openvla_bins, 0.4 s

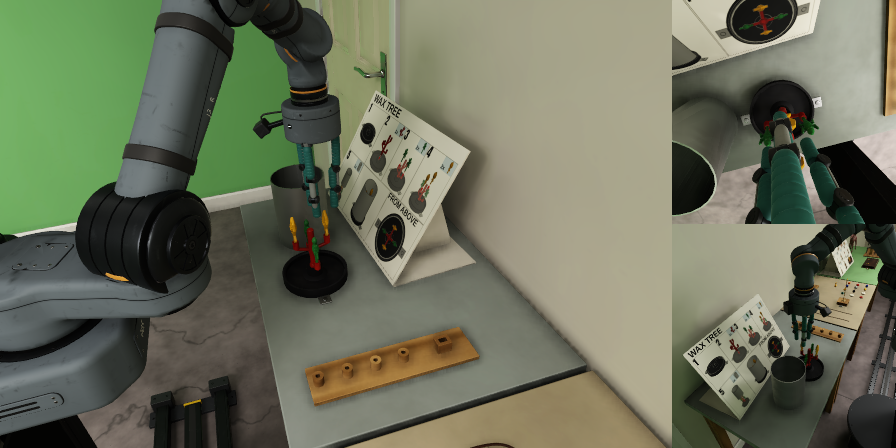R -30 -41 877, 7 85 52, 71 32 -63, 39. Base. Camera 1389, -7 -84 -54

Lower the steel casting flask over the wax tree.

102 80 167 130 128 128 192 128 128 128
